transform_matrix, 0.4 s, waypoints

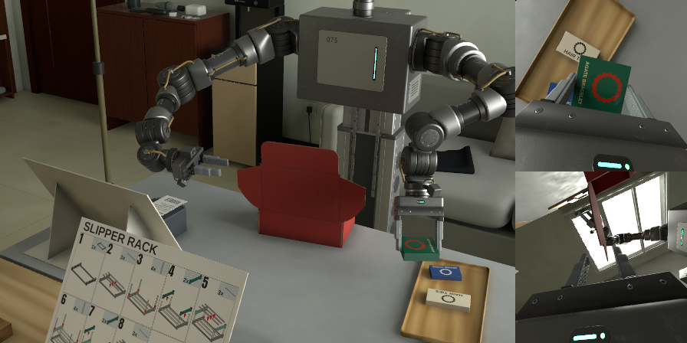R 563 -205 958, -14 99 0, -98 -14 15, 45. L 587 366 873, 41 20 -89, 45 -89 0, 84. Base. Camera 2063 701 1684, -82 -43 -39, -47 88 1
right matrix: -0.148 -0.979 -0.138 0.563 -0.020 -0.136 0.990 -0.205 -0.989 0.150 0.000 0.958; gripper: 0.045
left matrix: 0.795 0.447 0.410 0.587 0.399 -0.895 0.201 0.366 0.457 0.004 -0.890 0.873; gripper: 0.084
base: 0.000 0.000 0.000

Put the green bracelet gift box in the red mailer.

right matrix: -0.149 -0.979 -0.137 0.563 -0.020 -0.136 0.991 -0.205 -0.989 0.150 0.000 0.957
left matrix: 0.628 0.709 0.321 0.447 0.633 -0.705 0.320 0.267 0.453 0.002 -0.892 0.877; gripper: 0.082
